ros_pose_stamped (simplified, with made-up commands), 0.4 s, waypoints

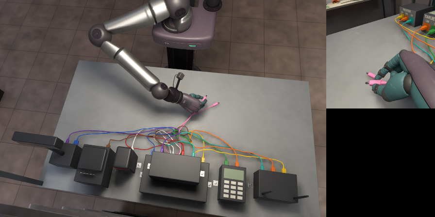R 342 168 862, -53 48 -70, 64 77 5, 1, tips 16 35 125, 18 56 126, 7 45 63, -10 43 56, -22 42 51. Base. Camera 872 137 1950, -38 -13 -91, -17 98 -7
pose: {position: {x: 0.3424, y: 0.1678, z: 0.8615}, orientation: {x: -0.302, y: -0.871, z: -0.153, w: 0.356}}
gripper: {position: 0.0008}
thumb: {thumb_x: 0.0160, thumb_y: 0.0345, thumb_z: 0.1247}
index: {index_x: 0.0183, index_y: 0.0561, index_z: 0.1263}
middle: {middle_x: 0.0068, middle_y: 0.0446, middle_z: 0.0629}
ring: {ring_x: -0.0101, ring_y: 0.0430, ring_z: 0.0560}
little: {little_x: -0.0218, little_y: 0.0416, little_z: 0.0511}
base: {forward: 0.0000, left: 0.0000, turn_left: 0.000}

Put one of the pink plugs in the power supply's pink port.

pose: {position: {x: 0.3693, y: 0.1541, z: 0.8706}, orientation: {x: -0.439, y: -0.811, z: -0.208, w: 0.327}}
gripper: {position: 0.0000}
thumb: {thumb_x: 0.0183, thumb_y: 0.0536, thumb_z: 0.1185}
index: {index_x: 0.0192, index_y: 0.0364, index_z: 0.1186}
middle: {middle_x: 0.0067, middle_y: 0.0446, middle_z: 0.0632}
ring: {ring_x: -0.0103, ring_y: 0.0435, ring_z: 0.0557}
little: {little_x: -0.0214, little_y: 0.0416, little_z: 0.0511}
base: {forward: 0.0000, left: 0.0001, turn_left: 0.000}
